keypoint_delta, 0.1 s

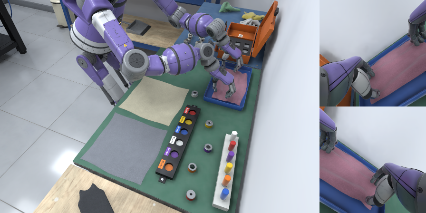R 286 694 747, 4 100 -2, 92 -4 -39, 40, tips 15 19 124, 21 74 125, 4 74 125, -12 74 122. L 360 695 921, 4 100 -1, -92 4 39, 39, tips 15 -20 125, 21 -74 125, 4 -74 125, -13 -75 122. Base. Camera 731, 0 73 68, 100 0 0

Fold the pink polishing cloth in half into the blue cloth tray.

R487499506498501502506499498t500500500i500500500m500500500r500500500 L486499507498501499506499496t500500500i500500500m500500500r500501500 B500500500
